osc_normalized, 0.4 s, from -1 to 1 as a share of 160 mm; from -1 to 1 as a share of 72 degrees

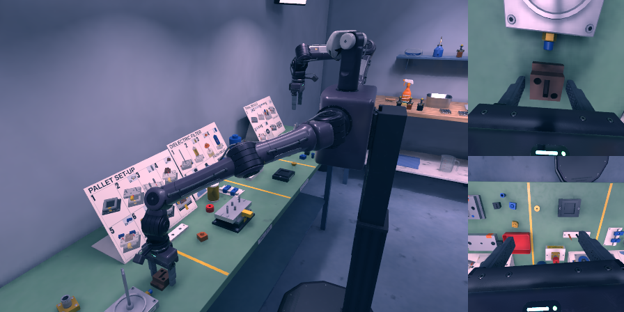R 333 -387 380, 0 0 -100, 0 100 0, 110. L 491 618 19, 0 0 -100, 100 -8 0, 70. Base. Camera -54 1191 766, 40 -83 -39, -90 -43 -2

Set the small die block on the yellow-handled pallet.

[0.000, 0.000, 0.000, 0.000, 0.000, 0.000, -1.00, -0.002, -0.002, 0.001, 0.002, -0.001, 0.000, 0.34, 0.000, 0.000, 0.000]
